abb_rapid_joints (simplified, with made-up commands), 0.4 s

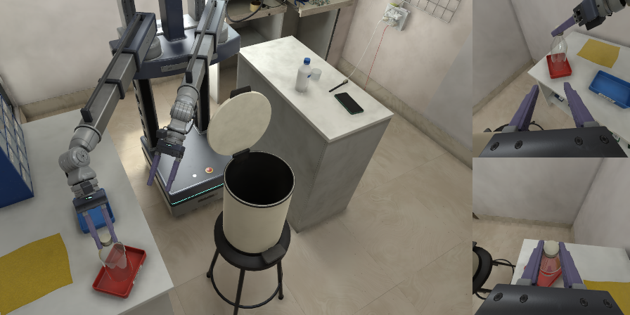R joints 32 159 198 35 -49 134, 880 -569 195, 78 2 -62, 2 -100 0, 29. L joints -35 154 158 17 -40 158, 760 -377 196, 52 -59 -62, -75 -66 0, 52. Torso joints 655. Camera 1423 -504 1028, -58 35 -73, 48 88 4
T_ROB_R: MoveAbsJ [32.0,159.5,198.4,34.6,-48.9,133.6], v10, fine, tool0;
T_ROB_R: g_MoveTo 29.0;
T_ROB_L: MoveAbsJ [-34.7,153.7,158.1,17.1,-40.2,158.1], v10, fine, tool0;
T_ROB_L: g_MoveTo 52.0;
Set_torso [654.7];

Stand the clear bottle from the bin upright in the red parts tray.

T_ROB_R: MoveAbsJ [32.0,159.3,198.3,34.7,-48.8,133.5], v10, fine, tool0;
T_ROB_R: g_MoveTo 58.0;
